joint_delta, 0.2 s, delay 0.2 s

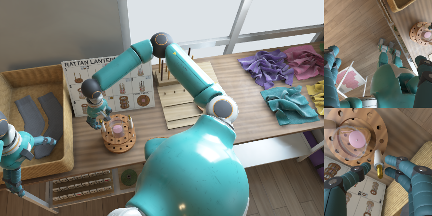R joints 109 40 -89 97 102 -75 -7, 444 -12 196, 0 3 -100, 10 99 3, 23, tips 0 -21 145, 12 20 147, -12 19 146. L joints 129 87 -70 107 -51 115 -15, 327 273 496, 0 -1 -100, 27 -96 1, 126, tips 0 75 145, 12 -74 147, -12 -74 147. Torso joints 470. Base. Camera -57 245 1162, 30 -42 -85, -78 -63 4

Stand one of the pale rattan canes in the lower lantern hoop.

R555560540497575431461501t500501500i500500500m500501500 L497498498500499498499500 T501 B500500500
